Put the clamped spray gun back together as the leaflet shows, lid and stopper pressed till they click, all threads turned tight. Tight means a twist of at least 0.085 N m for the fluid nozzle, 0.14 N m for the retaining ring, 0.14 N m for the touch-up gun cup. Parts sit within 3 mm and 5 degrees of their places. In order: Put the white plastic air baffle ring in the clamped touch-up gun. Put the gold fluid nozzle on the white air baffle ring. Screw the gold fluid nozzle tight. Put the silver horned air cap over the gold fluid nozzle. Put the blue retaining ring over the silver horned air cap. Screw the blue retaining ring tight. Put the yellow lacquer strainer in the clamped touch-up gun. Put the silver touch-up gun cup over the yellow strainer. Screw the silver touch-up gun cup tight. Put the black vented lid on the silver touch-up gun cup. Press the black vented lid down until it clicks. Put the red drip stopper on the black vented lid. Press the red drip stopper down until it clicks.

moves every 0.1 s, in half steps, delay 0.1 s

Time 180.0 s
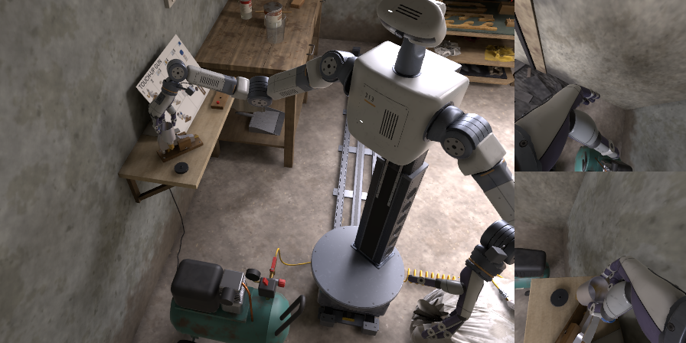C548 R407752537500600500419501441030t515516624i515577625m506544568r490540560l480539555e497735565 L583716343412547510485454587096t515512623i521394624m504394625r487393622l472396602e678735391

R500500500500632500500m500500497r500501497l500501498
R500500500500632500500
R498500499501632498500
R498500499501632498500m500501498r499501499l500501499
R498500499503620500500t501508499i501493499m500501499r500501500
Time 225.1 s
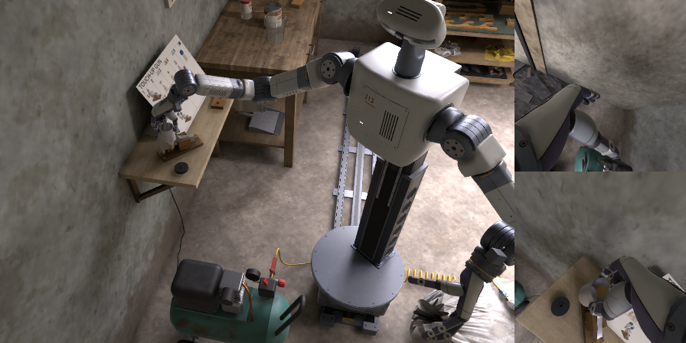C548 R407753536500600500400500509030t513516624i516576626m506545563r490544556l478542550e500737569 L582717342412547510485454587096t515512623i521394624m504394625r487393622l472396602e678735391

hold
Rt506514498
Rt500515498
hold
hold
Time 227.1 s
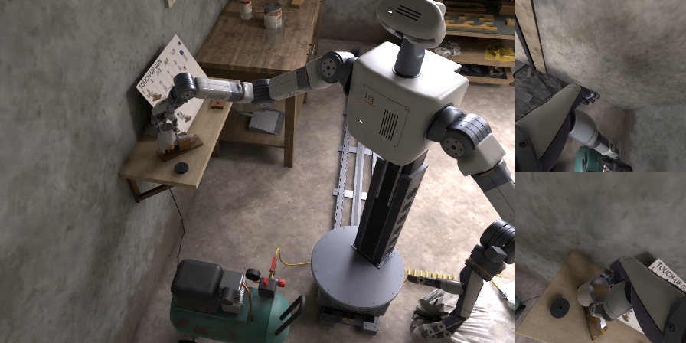C548 R407753537500600500403500525032t513514624i515578625m506545563r490544556l478542550e499738566 L582716343412547510485454587096t515512623i521394624m504394625r487393622l472396602e678735391

Rt502495500i500505500m500499503r500498502l500498502
Ri500505500m500498507r500499504l500499503
Rt501499500i500503500m500498507r500498507l501498506
Ri500501500m500499507r500500505l501498504
Rm500500505r500499502l501497504
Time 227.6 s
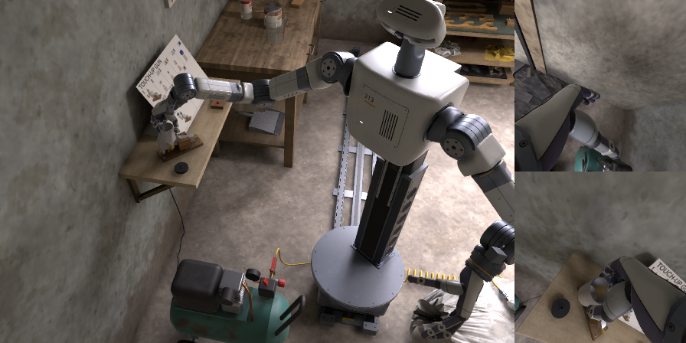C548 R407753537500600500403500525039t515510624i515584625m506543570r490541561l478540555e499738565 L582716343412547510485454587096t515512623i521394624m504394625r487393622l472396602e678735391

Rr500500502l501499503
Rr500500502
Rr500500502
Rm500500501r500500502l500501501
R500494500
R500480500r500499501
R503462502t500493500i500506500r500499501
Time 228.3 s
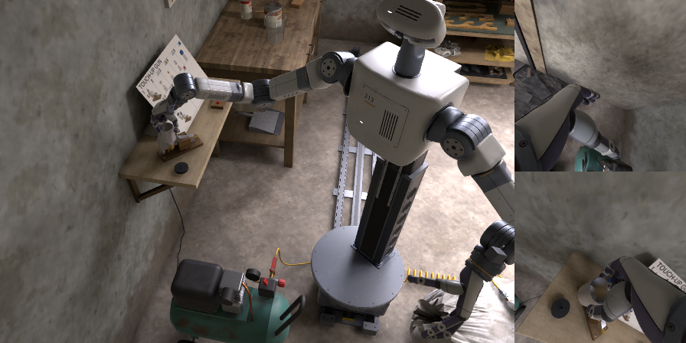C548 R407753537500600500403500525038t515510624i515584625m506543574r490541565l479539559e499738565 L582716343412547510485454587096t515512623i521394624m504394625r487393622l472396602e678735391

R517454514495504504500
R533452529491510506500
R558456546483516510500t500498500
R576462552479520512500
R590480542476522513500
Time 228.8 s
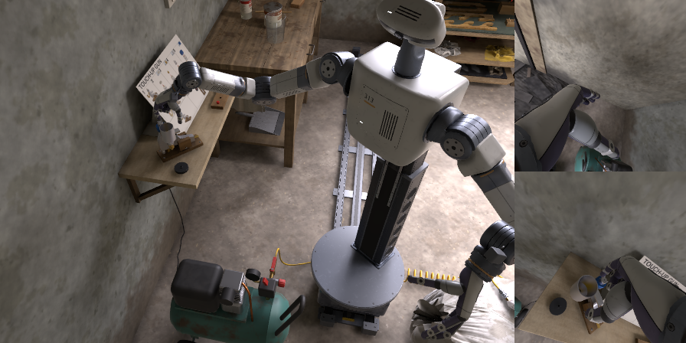C548 R412742541496600494405498530048t515504624i515589625m506543574r490540566l479539559e501737570 L582716343412547510485454587096t515512623i521394624m504394625r487393622l472396602e678735391

R589504524478522514500
R561540504478522514500
R527572493478522514500
R498596486476524513500
R484606484476524513500
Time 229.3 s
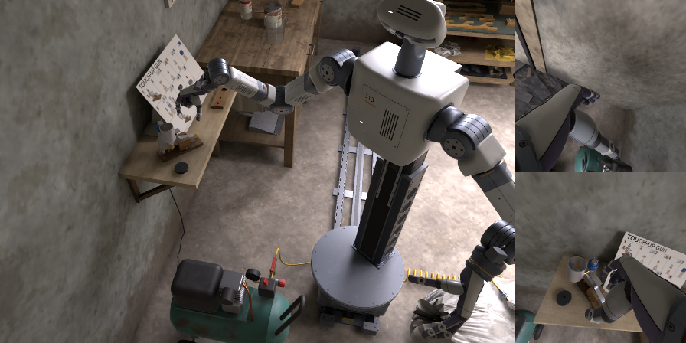C548 R428746546481595477413494548048t515504624i515589625m506543574r490540566l479539559e519753571 L583716343412547510485454587096t515512623i521394624m504394625r487393622l472396602e678735391

R480612483475524514500
R481612482477522515500e561548450
R481610482477522515500e556540449
R481608482480522515500
R481604482480522515500
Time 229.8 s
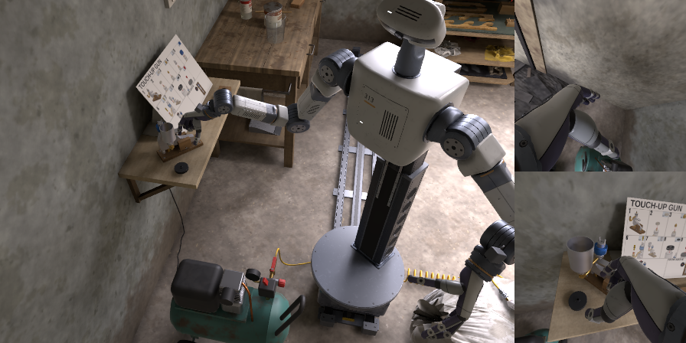C548 R423772541465586464424496565048t515504624i515589625m506543574r490540566l479539559e534766559 L582716343412547510485454587096t515512623i521394624m504394625r487393622l472396602e678735391

R483594483481520513500
R488572486483516510500
R491550491490510507500
R495526497495506504500
hold
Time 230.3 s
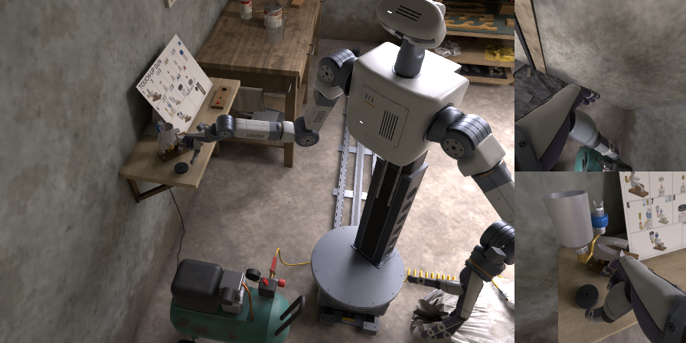C548 R419792537451576458435500576048t515504624i515589625m506543574r490540566l479539559e541771546 L582716343412547510485454587096t515512623i521394624m504394625r487393622l472396602e678735391

hold
R500502500
R491512491
R482524484
R478530482
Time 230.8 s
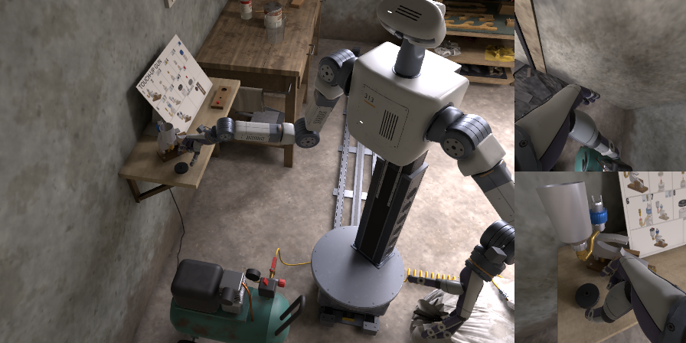C548 R419794537450576458435500576048t515504624i515589625m506543574r490540566l479539559e541771545 L582716343412547510485454587096t515512623i521394624m504394625r487393622l472396602e678735391

R480530483
R485526487
R488520489
R495512494
hold
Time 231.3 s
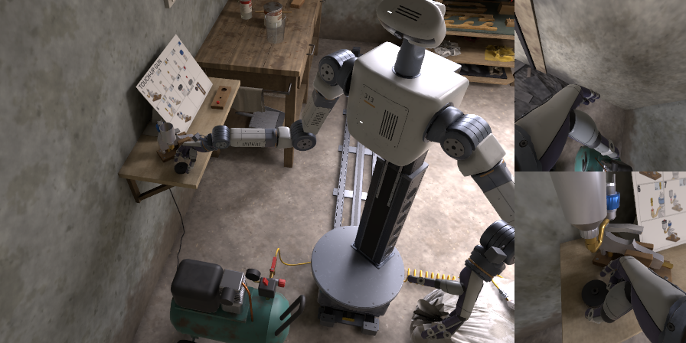C548 R414800533450576458435500576048t515504624i515589625m506543574r490540566l479539559e537770541 L582716343412547510485454587096t515512623i521394624m504394625r487393622l472396602e678735391

hold
Rt500505500i500495500
hold
Rt500505500i500495500
Rt500505500i500495500
Rt500504500i500495500
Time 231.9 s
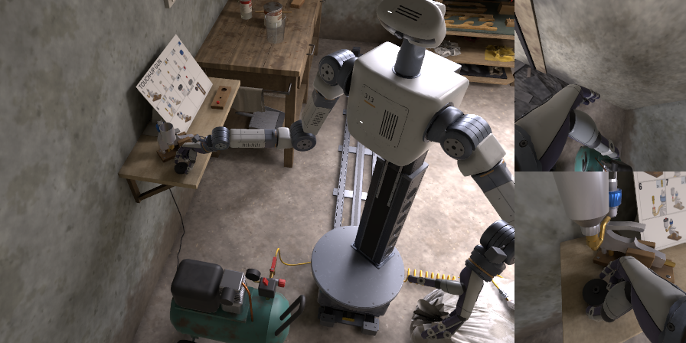C548 R414801533450576458435500576041t515508624i515584625m506543574r490540566l479539559e537770541 L582716343412547510485454587096t515512623i521394624m504394625r487393622l472396602e678735391

Rt500504500i500495500
Rt500504500i500495500
Rt500501500i500498500
Rt500506500i500494500m500500498r500500499l500500499
Rt500510499i501490499m500500497r500500497l500500497
Rt500512499i501489499m500500497l501500497
Rt500513499i501488499m500500497r500500497
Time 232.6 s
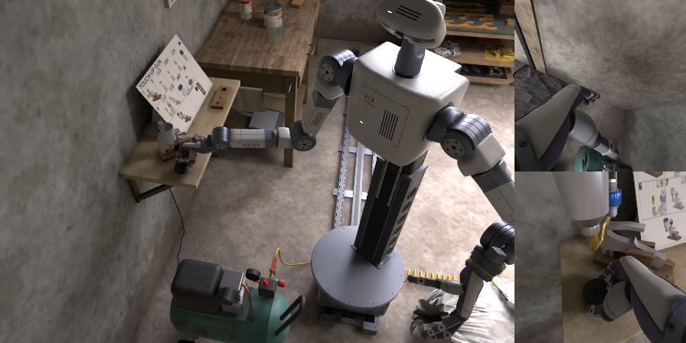C548 R414801533450576458435500576035t515512624i515579625m506543572r490540564l479539557e537770541 L582716343412547510485454587096t515512623i521394624m504394625r487393622l472396602e678735391

Rm500500497r500500497l501501498
Rm500500497l500500498
Ri501488498m500500497r500500497l500500498
Rm500500497r500500497l500500498
R503494502
R509482504m500500497r500501497l500501498
R528470513500502500500e525504520
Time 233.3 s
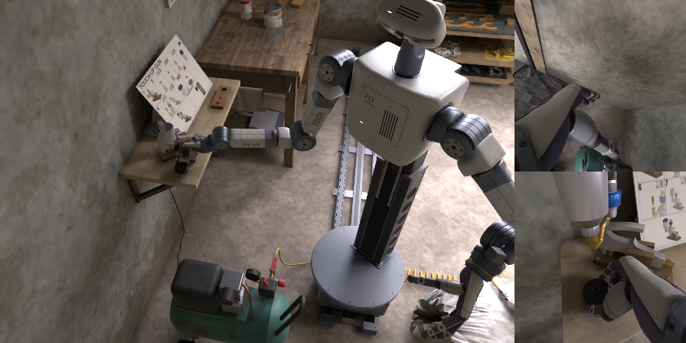C548 R414800533450576458435500576034t515512624i515579625m506543566r490540559l479540553e537771541 L582716343412547510485454587096t515512623i521394624m504394625r487393622l472396602e678735391

R553462526500506500500e547506548
R567450531500508500500t501513499m500501498r499501499l500501499e554506551
R561432529500508500500e544504534
R540412516500508500500e517500510
R517396507500510500500m500501499r500502499e488496499
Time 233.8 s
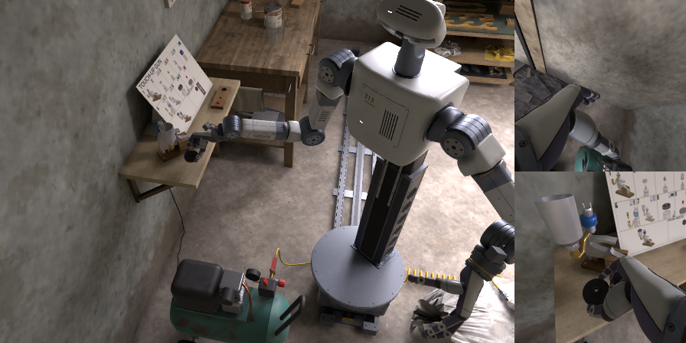C548 R426788539448576461440500580035t515512624i515578625m506544563r490542556l478541551e546772549 L583716343412547510485454587096t515512623i521394624m504394625r487393622l472396602e678735391

R503384500500510500500e464496479
R498380499500510500500
R500378500500510500500
R500380500500510500500
R497384498500510500500
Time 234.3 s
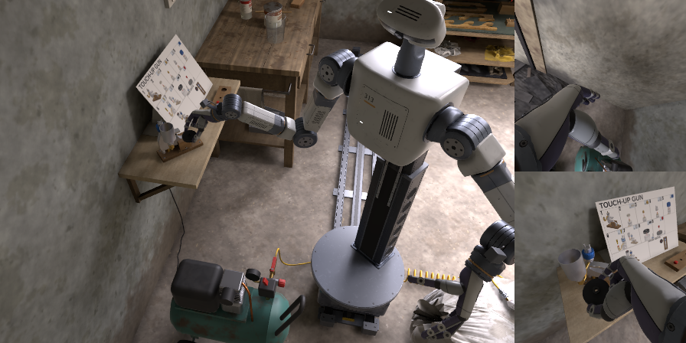C548 R428760540445576465447500585035t515512624i515578625m506545562r490543556l478542551e539770545 L582716343412547510485454587096t515512623i521394624m504394625r487393622l472396602e678735391

R490396497500510500500e419470489
R471420496500510500500
R446456496500508500500
R425488495500508500500
R413514494500508500500
